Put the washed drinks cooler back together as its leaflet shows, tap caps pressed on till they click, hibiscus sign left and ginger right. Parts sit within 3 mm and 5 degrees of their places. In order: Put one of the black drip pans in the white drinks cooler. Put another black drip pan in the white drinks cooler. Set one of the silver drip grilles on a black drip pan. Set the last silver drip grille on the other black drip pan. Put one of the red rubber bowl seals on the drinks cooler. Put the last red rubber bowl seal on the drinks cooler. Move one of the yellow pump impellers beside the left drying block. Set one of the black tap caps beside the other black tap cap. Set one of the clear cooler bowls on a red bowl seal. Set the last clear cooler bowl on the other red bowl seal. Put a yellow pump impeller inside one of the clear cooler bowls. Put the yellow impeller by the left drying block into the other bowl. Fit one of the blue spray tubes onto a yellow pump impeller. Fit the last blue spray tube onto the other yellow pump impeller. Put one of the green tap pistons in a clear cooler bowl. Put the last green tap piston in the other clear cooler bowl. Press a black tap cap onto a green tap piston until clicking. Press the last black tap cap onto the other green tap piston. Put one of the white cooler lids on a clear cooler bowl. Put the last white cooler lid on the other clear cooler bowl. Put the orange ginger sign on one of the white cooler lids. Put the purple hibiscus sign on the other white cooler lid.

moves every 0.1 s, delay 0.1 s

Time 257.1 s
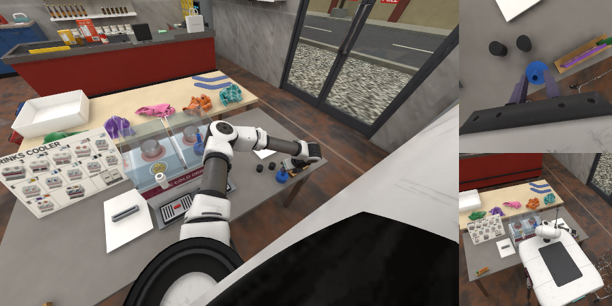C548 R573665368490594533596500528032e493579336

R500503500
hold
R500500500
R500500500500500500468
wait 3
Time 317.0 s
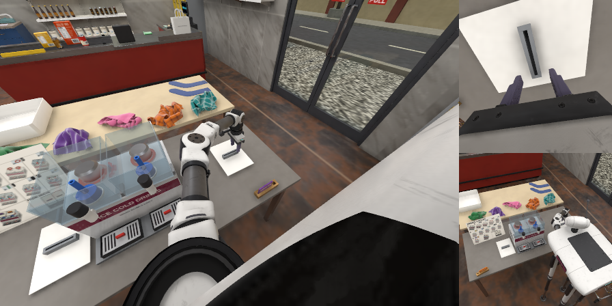C548 R509674413500600500448500586054e473589333

R501518501
R501518501
R500517501
R500510500
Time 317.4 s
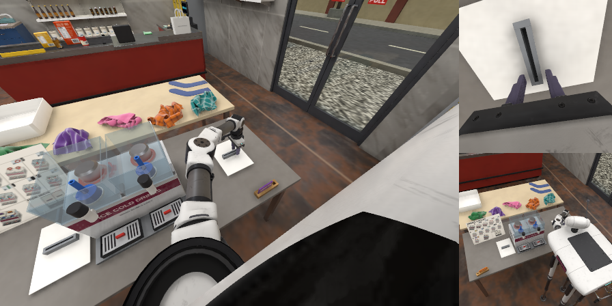C548 R509681413500600500448500586040e476593333

R500504500
hold
hold
R500500500500500500460
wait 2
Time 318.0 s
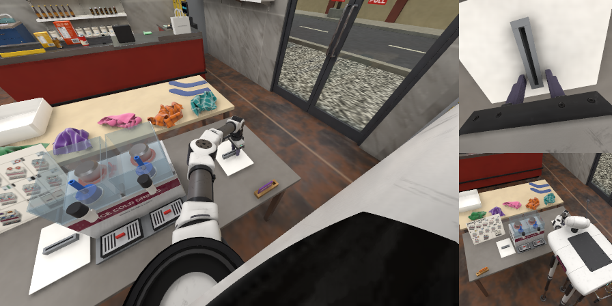C548 R509683413500600500448500586040e477594333

hold
hold
hold
R500498500
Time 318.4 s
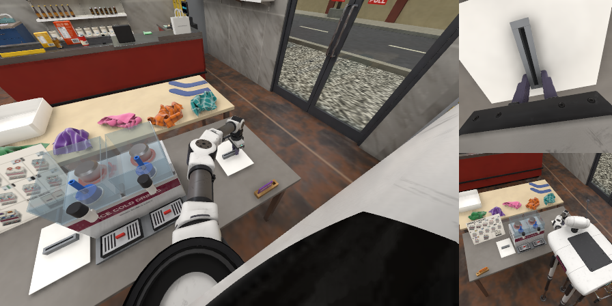C548 R509683413500600500448500586024e477594333

R500489500500501500500
R500476500
R499461499500502500500
R499451497500503501500
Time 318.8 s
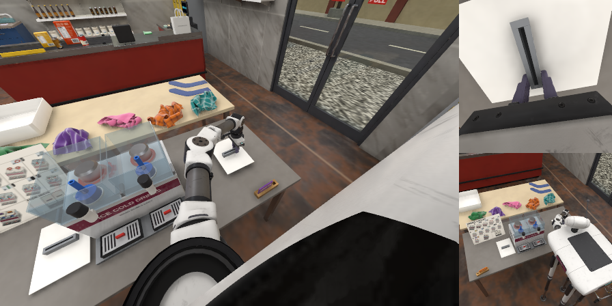C548 R509676413500600500449500586024e475592333

R500445497500504501500
R500444495499505500500
R499445494499506500500
R499445492499506500500
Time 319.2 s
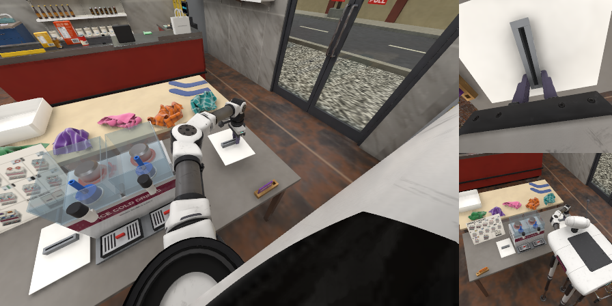C548 R509654412500600500455500589024e468579333

R499445491500506500500
R499445490500506501500
R499446489499506501500
R500446488499506500500
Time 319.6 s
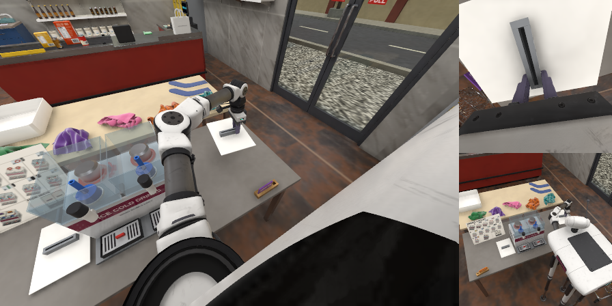C548 R509631408500600501463499593024e462567331

R498446488500506500500
R498445489500506500500
R499445489499506500500
R499446489499505501500
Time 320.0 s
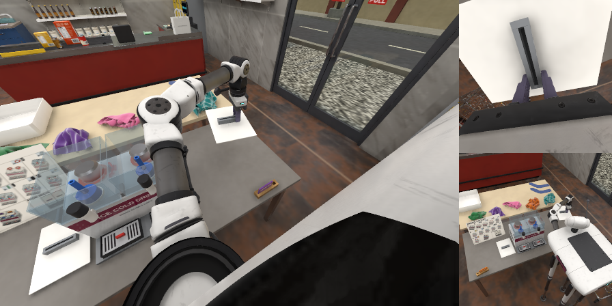C548 R508608403500600500471500596024e459555327

R499447489500505501500
R499449489500504500500
R499458491500503500500
R499469494
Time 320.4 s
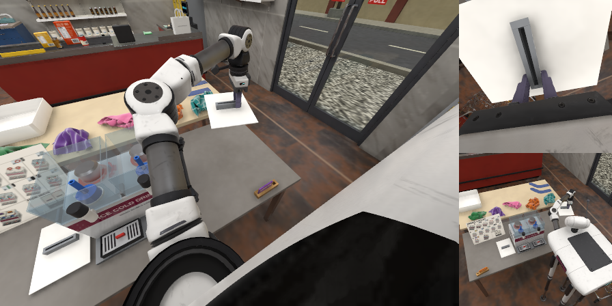C548 R507587399500600500478500597024e459545324

R500484497
R500493499
hold
hold
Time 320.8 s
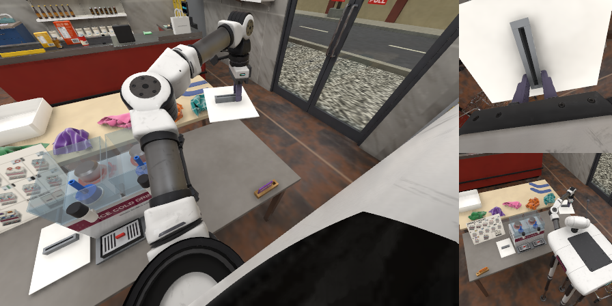C548 R507581398500600500479500598024e460541322

B500501501
B501503508
B502507521
B504511537
B506516551
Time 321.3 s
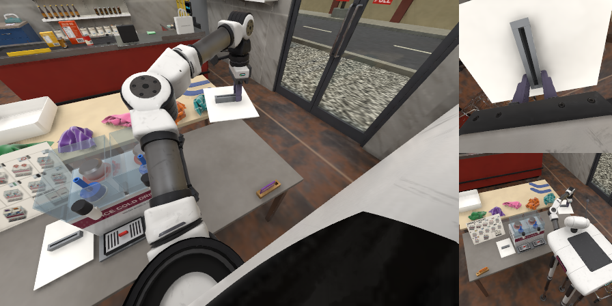C548 R507581398500600500479500598024e460541322

B507520562
B507522568
B507522571
R501499499500501501500 B507522570
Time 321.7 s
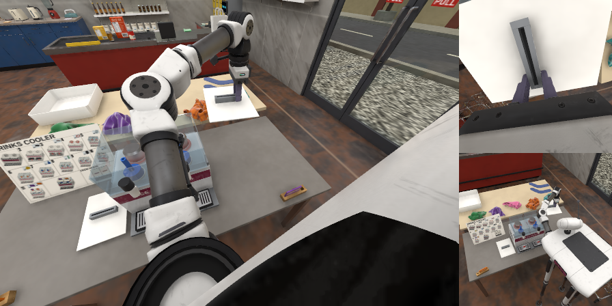C548 R507581398500600500478500598024e460541322

B506521565
B506518556
B505514545
B503509530
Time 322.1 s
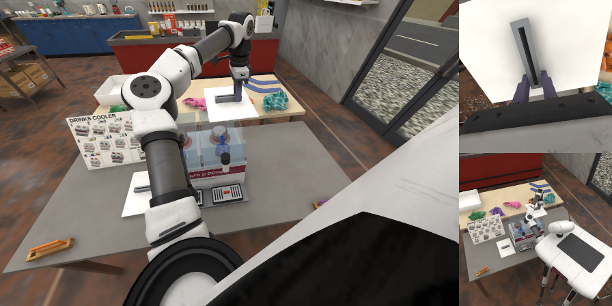C548 R507581398500600500479500598024e461541323

B501504514
hold
hold
hold
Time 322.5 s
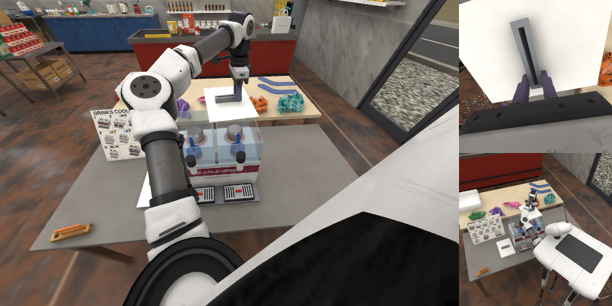C548 R507581398500600500479500598024e461541323

hold
hold
hold
hold
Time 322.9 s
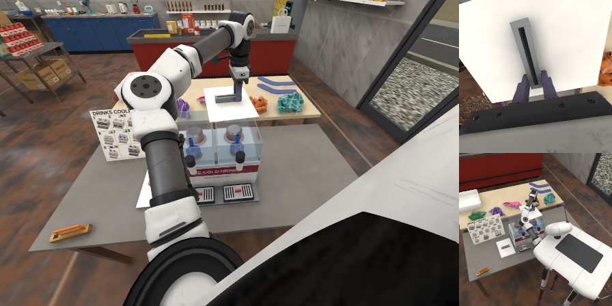C548 R507581398500600500479500598024e461541323

R500506495500502500500
R500515490500503500500
R500524488500505500500
R500529490499507500500
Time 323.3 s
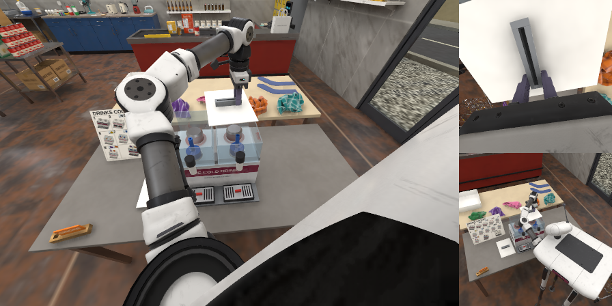C548 R508585395500600500482500598024e458542322

R500528493499506501500
R500522497500504501500
R500511499500502500500
hold
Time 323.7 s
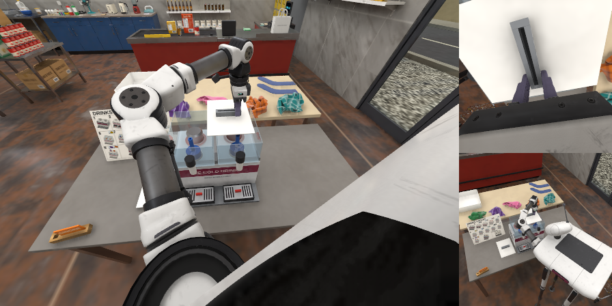C548 R508596393500600500490500599024e453546321

hold
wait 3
R501499499
hold
hold
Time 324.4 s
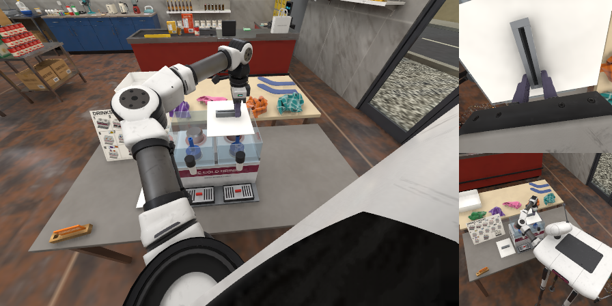C548 R508596393500600500490500599024e453547322

hold
R505500496
R511502491
R515502487
R516502487
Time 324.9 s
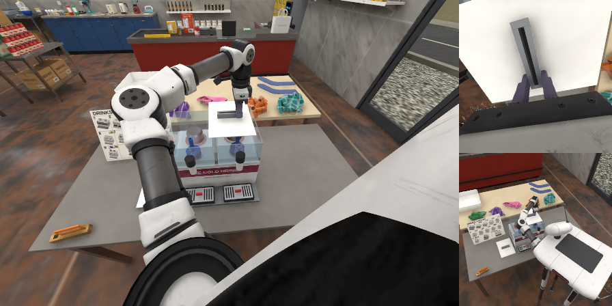C548 R510597391500600500490500599024e453547321

R513502489
R510503491
R506502494
R504502497501499500500
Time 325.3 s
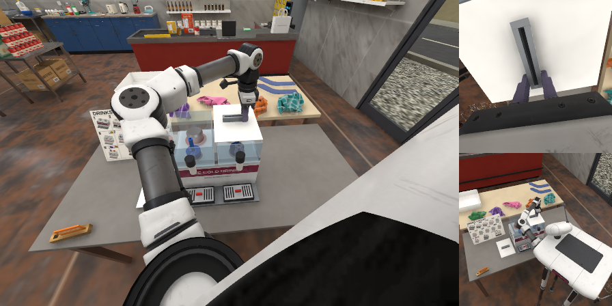C548 R516598387500600500490500599024e453546321

R502504499
R500506500500500500500
R499507500
R500506500
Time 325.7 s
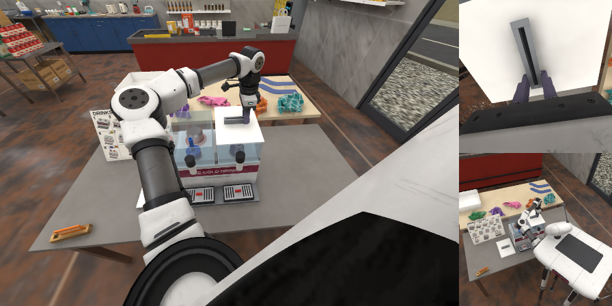C548 R516600386500600500490500599024e453547322

R500504500
hold
hold
R500501500501500500516
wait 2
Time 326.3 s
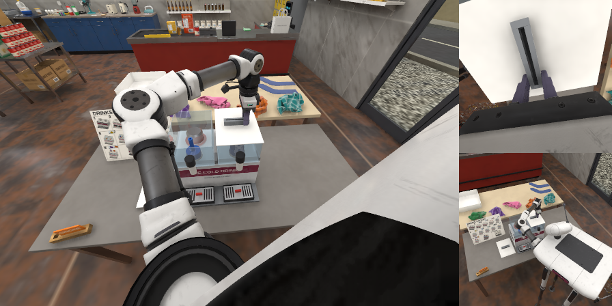C548 R516601386500600500490500599024e453548322

hold
hold
hold
R500494500
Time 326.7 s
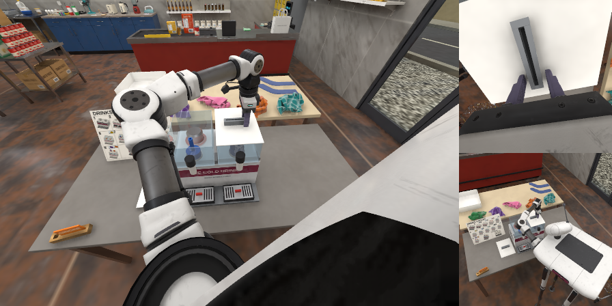C548 R517602386500600500490500599040e452548322

R500483500
R499472499500497500500
R496465499500493500500
R488466497500490500500
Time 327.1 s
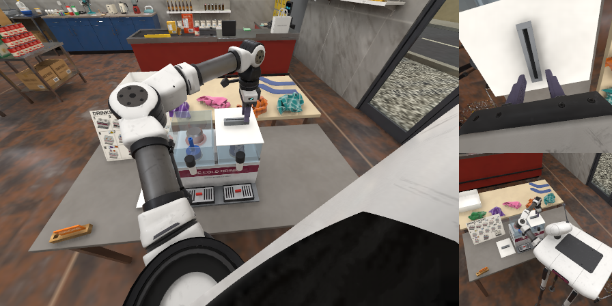C548 R516594386500600500487500599040e453545321

R478471495500488500500
R464482492500485500500
R451494490500480500500e467498478
R442503487500475500500e459508476
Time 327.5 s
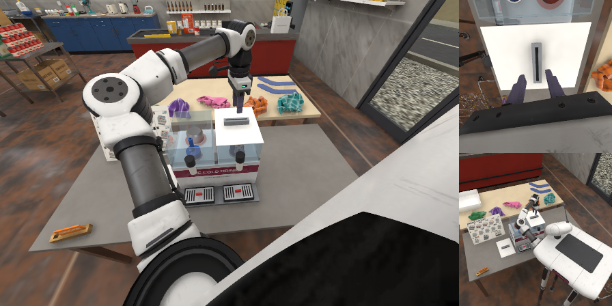C548 R505583383500600501468499595040e449539316

R437509486500471500500e458509472
R436511486500468500500
R438511487499467500500
R441511487499467500500
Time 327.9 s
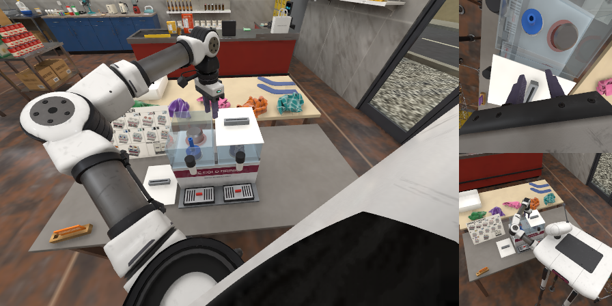C548 R479587377500600501431499573040e432541304

R443511488500467500500
R444510488500467500500
R445509488500467500500
R447509489500468500500e481512476
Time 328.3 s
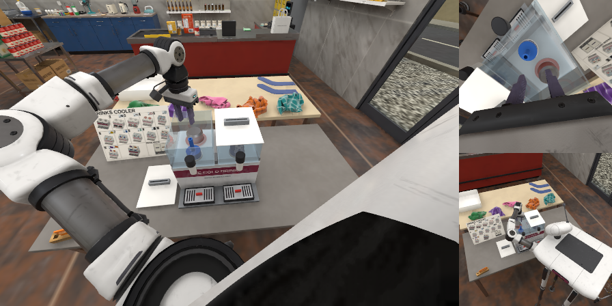C548 R455591372500600500405500532040e422541290

R448511489500468500500e482516479
R449515489500467500500e485512479
R450517489500467501500
R453522490500467500500
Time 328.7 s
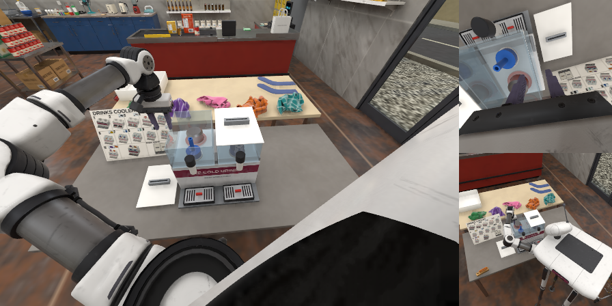C548 R431597367500600500402500479040e413546278

R455527490500468500500
R458533491500468500500
R461537492501468500500
R466542493501468500500
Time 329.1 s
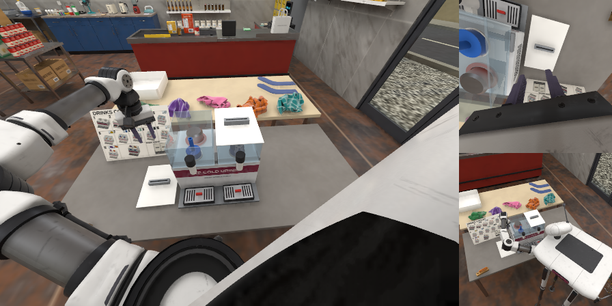C548 R415608363500600499419500442040e410549273

R469547493500468501500
R473553494500468500500
R477557495501468500500
R481561496501469500500
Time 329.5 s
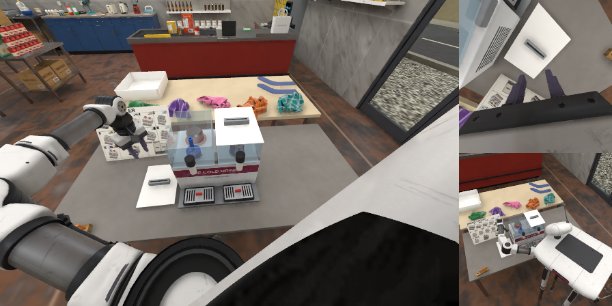C548 R403629360501600499454500411040e407557271

R485564497501471501500
R489564498500473500500
R493562499500477500500
R496554500501482500500
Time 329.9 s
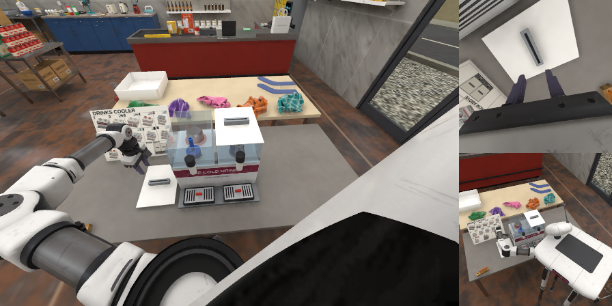C548 R397656359501600499494499400040e406570272

R498541500501487501500
R499525500500492501500
R500511500
hold
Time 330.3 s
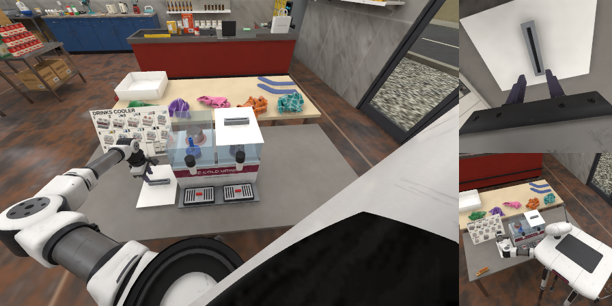C548 R397671359500600499511499401040e406580275

hold
R501505496501500500500
R501512493501499500500
R501518494
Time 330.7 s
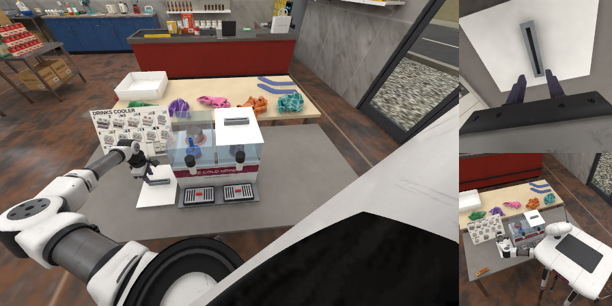C548 R397673358500600500511500401040e406580274

R500519498
R500518500
R500515500
R500509500
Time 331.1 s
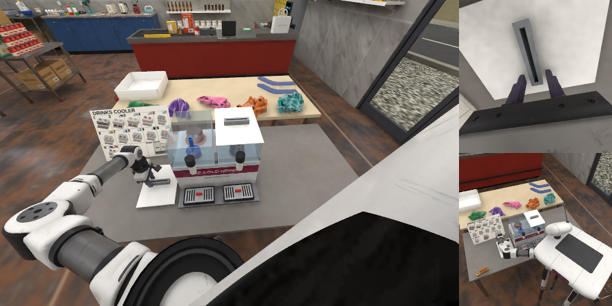C548 R397680357500600500512500401040e406584274

R500503500
hold
hold
R500500500500500500460
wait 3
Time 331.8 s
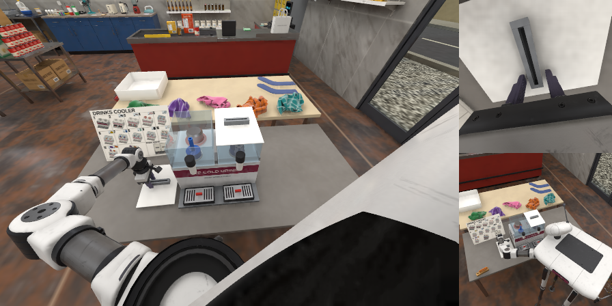C548 R397682357500600500512500401040e407585274

hold
hold
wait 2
R500493500
R500482500
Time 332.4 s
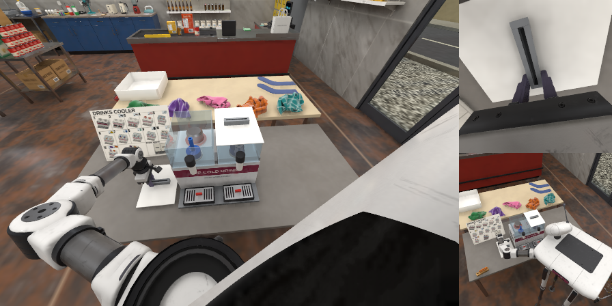C548 R397682357500600500512500401024e407585274

R500467500
R501453500e496477491
R501446500
R501444500500500499500
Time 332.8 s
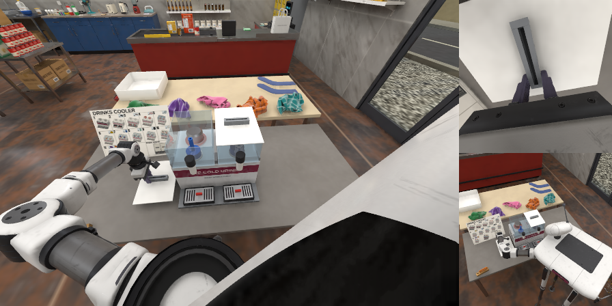C548 R397670357499600500512500401024e406579272

R501443500
R502443500
R503443500
R503443500
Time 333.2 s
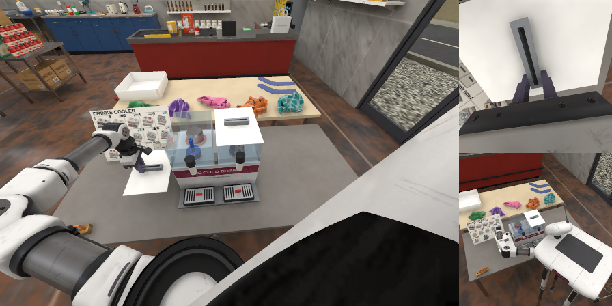C548 R397646357500600501511501401024e405567268

R503443501
R503443501
R504443501
R504444501
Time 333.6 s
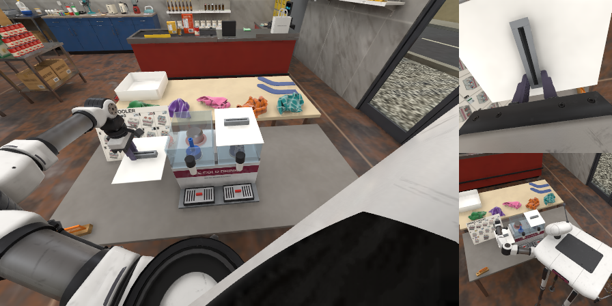C548 R399623357500600501511501401024e407555267

R505444501
R507444502500501500500
R508443502e508484505
R510443502e507490508
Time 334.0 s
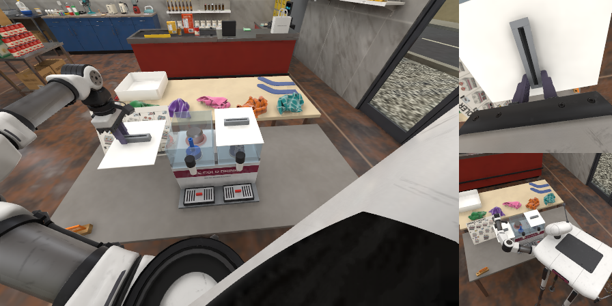C548 R401596358500600501510501401024e411542268

R511445503
R514448504
R518454504
R522464505
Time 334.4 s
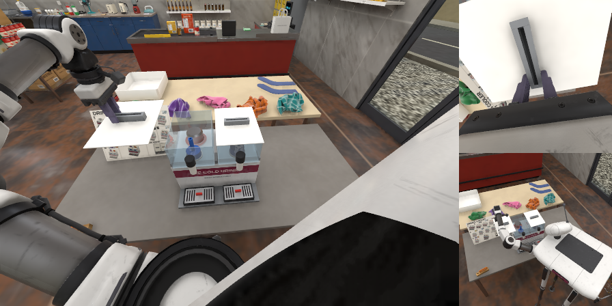C548 R405576359500600501510500401024e415537271

R527477507
R534488509
R543499510e503502511
R549508511e500510514
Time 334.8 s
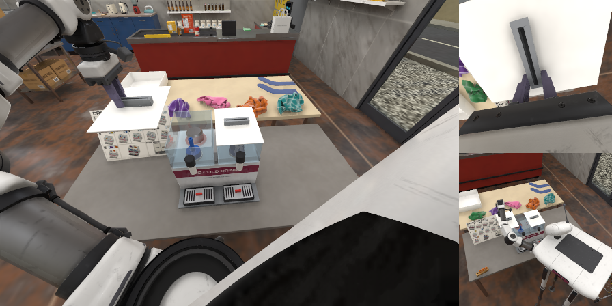C548 R416565362500600500511500401024e419531274

R550517512e500511515
R549524512
R547529511
R544533510500501499500
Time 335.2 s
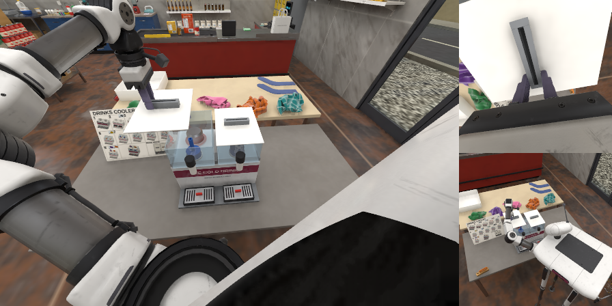C548 R439573367500600500511500401024e420535282

R539536509
R535540508
R527538506
R515533503
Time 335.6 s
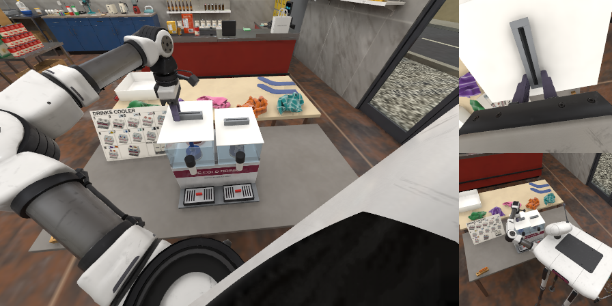C548 R453587371500600500510500401024e421539287

R506522501
R501509500
hold
R500499500
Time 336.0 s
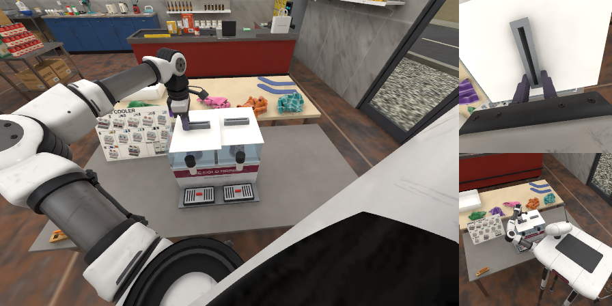C548 R458597372500600500510500400024e420543289

hold
hold
R495500504
R489500509
R485501513
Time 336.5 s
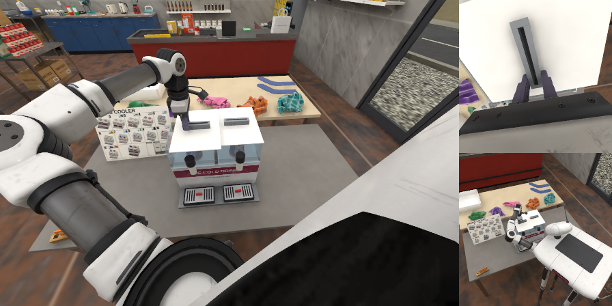C548 R457597373500600500510500400024e420543290

R485500514
R488500512
R490500508
R494501505
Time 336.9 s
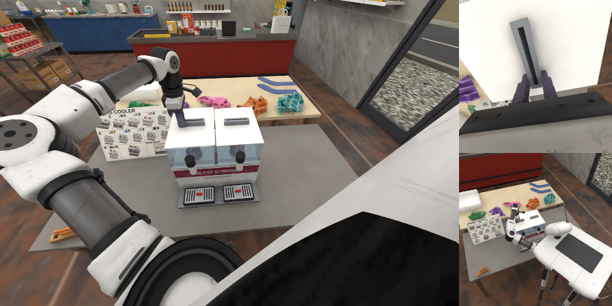C548 R451598378500600500510500400024e421545292

R497501503
R499503502
R500505500
R500506500
